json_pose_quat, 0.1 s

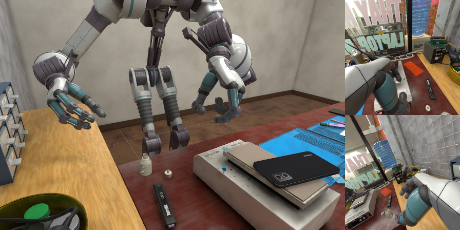R 509 -453 145, 54 63 -56, 80 -58 11, 53, tips 22 21 153, 34 95 155, 9 94 154. L 701 -201 162, 3 -42 -91, -99 -12 2, 21, tips 24 -28 133, 25 -86 135, 8 -55 93. Camera 1063 -510 365, -81 45 -38, 48 88 2
{"right": {"position": [0.509, -0.453, 0.145], "rotation": [0.168, -0.775, -0.423, -0.438], "gripper": 0.053, "thumb": [0.022, 0.021, 0.153], "index": [0.034, 0.095, 0.155], "middle": [0.009, 0.094, 0.154]}, "left": {"position": [0.701, -0.201, 0.162], "rotation": [0.151, 0.732, -0.646, 0.153], "gripper": 0.021, "thumb": [0.024, -0.028, 0.133], "index": [0.025, -0.086, 0.135], "middle": [0.008, -0.055, 0.093]}}

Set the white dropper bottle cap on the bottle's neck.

{"right": {"position": [0.535, -0.443, 0.129], "rotation": [0.192, -0.761, -0.434, -0.442], "gripper": 0.056, "thumb": [0.022, 0.020, 0.153], "index": [0.034, 0.096, 0.155], "middle": [0.009, 0.095, 0.154]}, "left": {"position": [0.693, -0.226, 0.140], "rotation": [0.122, 0.731, -0.658, 0.132], "gripper": 0.020, "thumb": [0.024, -0.030, 0.132], "index": [0.026, -0.084, 0.135], "middle": [0.008, -0.055, 0.091]}}
